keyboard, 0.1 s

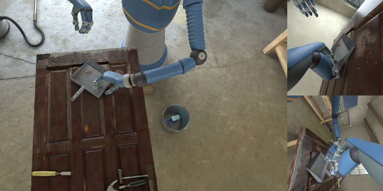R -334 1064 822, -15 76 -63, 89 -18 -43, 40, tips 27 42 198, 37 107 200, 8 108 200, -22 109 194. L -198 1303 494, -51 78 -36, 78 25 -58, 32, tips 26 -46 198, 37 -104 199, 7 -104 199, -22 -105 194. Camera 2160, 6 94 33, 100 -6 0

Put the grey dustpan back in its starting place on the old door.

L> x9 thumb 0 -3 0 index 0 2 0 middle 0 2 1 ring 0 3 0
